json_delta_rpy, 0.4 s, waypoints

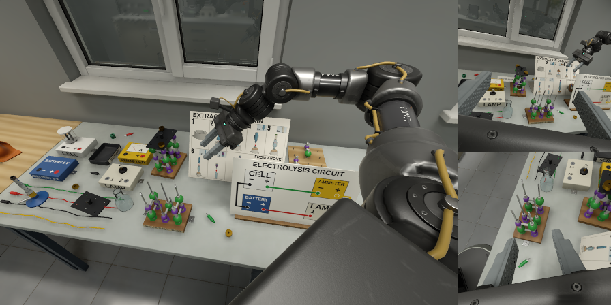R 523 -280 310, 32 63 -70, 92 -38 7, 46. L 509 318 455, 44 -89 -7, -90 -44 0, 110. Base. Head -38 44. Camera 114 -52 744, 57 -44 -70, -61 -79 0

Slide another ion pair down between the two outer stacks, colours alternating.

{"right": {"position": {"x": -37.3, "y": -112.2, "z": 18.5}, "rotation": {"roll": 6.5, "pitch": 3.7, "yaw": -27.8}}, "left": {"position": {"x": 0.7, "y": 1.3, "z": -0.7}}, "base": {"forward": -0.1, "left": 0.0, "turn_left": 0.0}, "head": {"pan": 0.1, "tilt": 0.0}}
